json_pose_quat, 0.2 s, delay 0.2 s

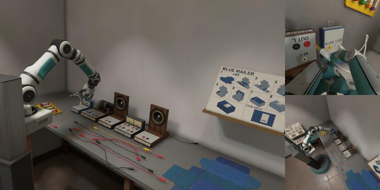R 718 44 179, 26 55 -80, 87 22 43, 20, tips 0 22 112, 8 -4 142, -16 -17 84, -6 5 142, -15 -5 146. Base. Camera -771 -934 787, 91 29 -30, 33 -94 9
{"arm": {"position": [0.718, 0.044, 0.179], "rotation": [0.052, -0.538, -0.781, -0.315], "gripper": 0.020, "thumb": [0.000, 0.022, 0.112], "index": [0.008, -0.004, 0.142], "middle": [-0.016, -0.017, 0.084], "ring": [-0.006, 0.005, 0.142], "little": [-0.015, -0.005, 0.146]}, "base": [0.000, 0.000, 0.000]}

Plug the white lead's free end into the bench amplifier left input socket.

{"arm": {"position": [0.760, 0.007, 0.189], "rotation": [-0.028, -0.579, -0.702, -0.413], "thumb": [0.000, 0.028, 0.100], "index": [-0.003, 0.002, 0.134], "middle": [-0.012, -0.017, 0.093], "ring": [0.003, -0.002, 0.135], "little": [-0.013, -0.005, 0.145]}}
